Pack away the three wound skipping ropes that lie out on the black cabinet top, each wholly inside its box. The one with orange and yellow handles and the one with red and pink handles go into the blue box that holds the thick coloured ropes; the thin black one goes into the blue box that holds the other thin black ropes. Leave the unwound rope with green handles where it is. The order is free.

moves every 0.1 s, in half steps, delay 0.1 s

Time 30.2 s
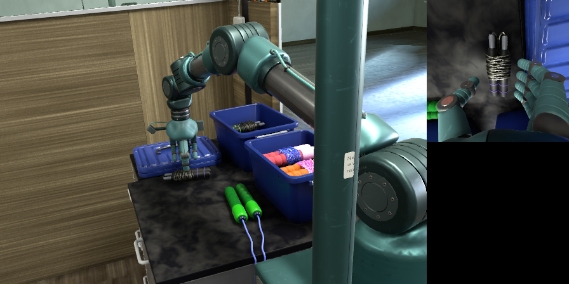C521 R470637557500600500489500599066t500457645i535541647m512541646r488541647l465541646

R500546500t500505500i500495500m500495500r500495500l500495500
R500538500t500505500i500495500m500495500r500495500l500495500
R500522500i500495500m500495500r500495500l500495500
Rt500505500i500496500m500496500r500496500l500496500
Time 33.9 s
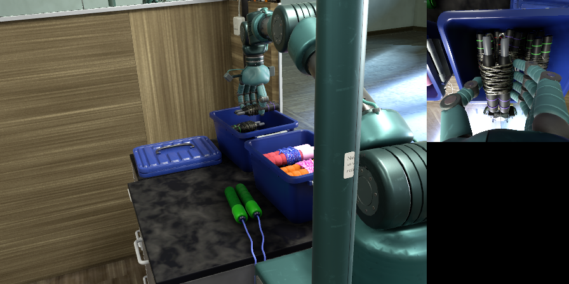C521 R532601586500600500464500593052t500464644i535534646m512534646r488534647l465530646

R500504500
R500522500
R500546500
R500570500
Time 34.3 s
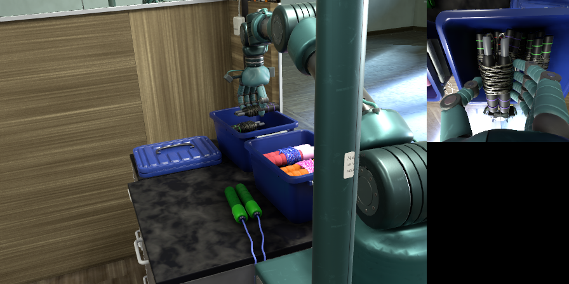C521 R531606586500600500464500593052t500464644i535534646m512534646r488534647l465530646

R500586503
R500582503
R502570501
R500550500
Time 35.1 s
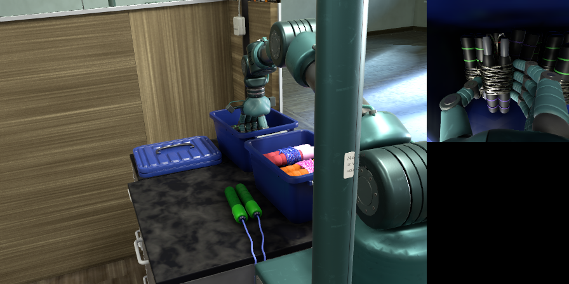C521 R532628586500600500464500593054t500463645i535534646m512534646r488535647l465531646

Ri500501500m500501500r500501500l500502500
Rt500499500i500501500m500501500r500501500
Rt500498500i500503500m500503500r500503500l500504500
Rt500494500i500506500m500506500r500506500l500508500
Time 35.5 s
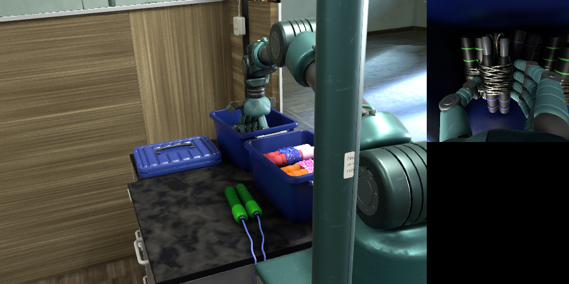C521 R532628586500600500464500593056t500462644i535535646m512535646r488536647l465532646

Ri500505500m500505500r500505500
Rt500497500r500503500l500506500
hold
hold
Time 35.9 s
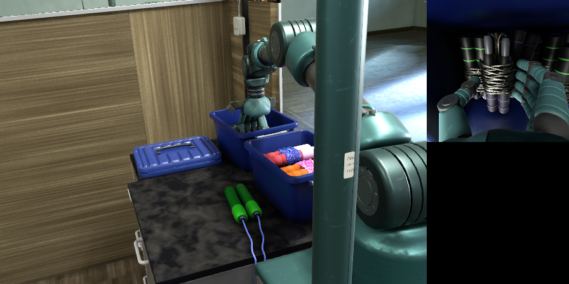C521 R532628586500600500464500593065t500458644i535540646m512540646r488540647l465540646

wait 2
R500480500
R500460500
R500440500
R500428497t500498500i500502500m500502500r500501500l500502500
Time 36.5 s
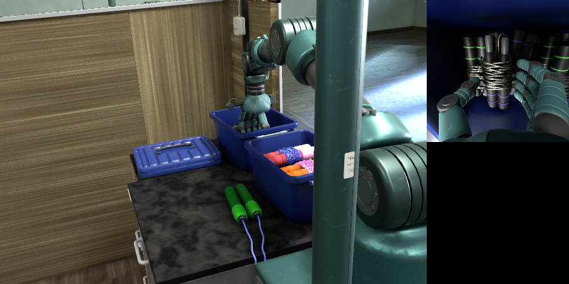C521 R532622586500600500464500593065t500458644i535540646m512540646r488540647l465540646

R501412493t500495500i500505500m500505500r500505500l500505500
R503400487t500491500i500509500m500508500r500508500l500508500
R504398477t500489500i500511500m500510500r500511500l500511500
R508402467t500487500i500512500m500512500r500512500l500512500
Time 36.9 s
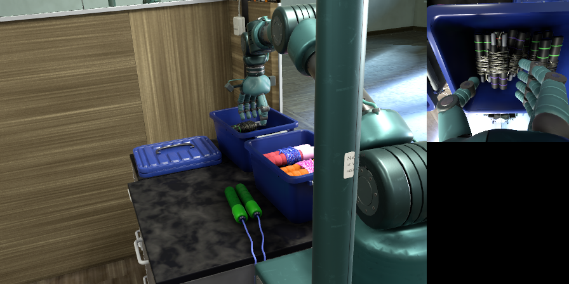C521 R532604584500600501464500593074t500453645i535546647m512546646r488546647l465546646

R510412455t500488500i500510500m500511500r500511500l500511500
R512424450i500507500l500507500
R511444454
R508464464
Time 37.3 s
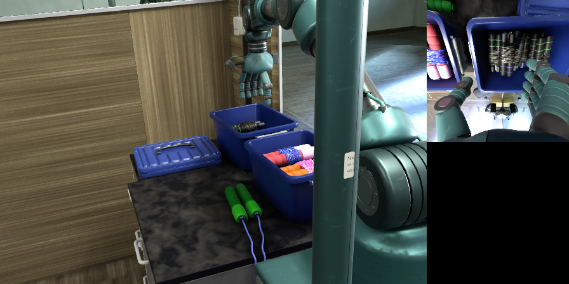C521 R534586575500600501464499593097t500442645i535557647m512557647r488557647l465557647

R503484481
hold
hold
hold
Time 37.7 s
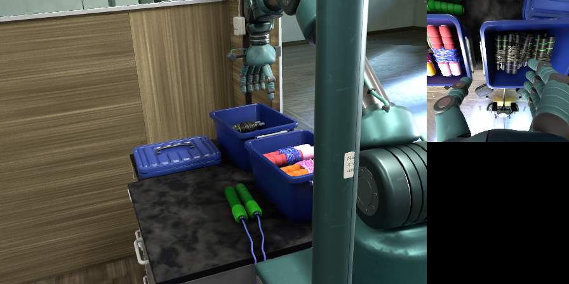C521 R535583571500600500464500593099t500441645i535558647m512558647r488558647l465558647

hold
hold
hold
hold
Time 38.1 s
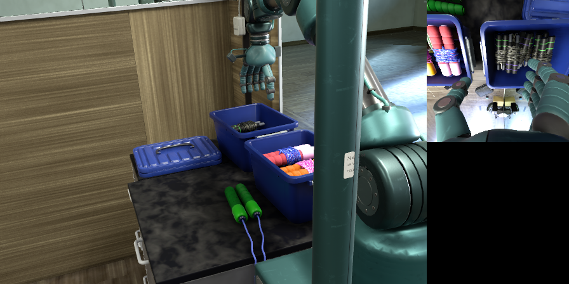C521 R535583571500600500464500593099t500440645i535558647m512558647r488558647l465558647

hold
hold
hold
hold
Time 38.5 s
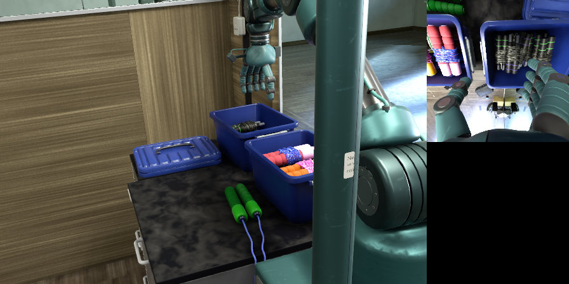C521 R535583571500600500464500593099t500440645i535558647m512558647r488558647l465558647

done
